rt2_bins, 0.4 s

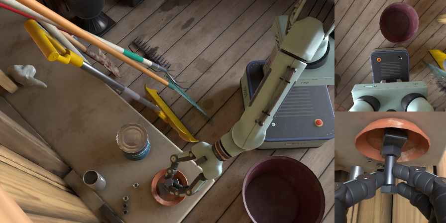R 606 -752 1008, 34 -75 -57, 91 41 1, 12, tips 0 -19 176, 15 11 175, -15 20 178. L 532 -27 1282, 0 0 -100, 0 -100 0, 152, tips 0 92 177, 15 -91 178, -15 -91 178. Camera 769 -769 1990, -38 1 -93, 4 100 -1

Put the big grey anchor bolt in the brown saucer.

0 128 128 127 128 128 128 233 128 118 132 128 133 130 128 140 132 128 128 128 128 128 128 0 128 128 128 128 128 128 128 128 128
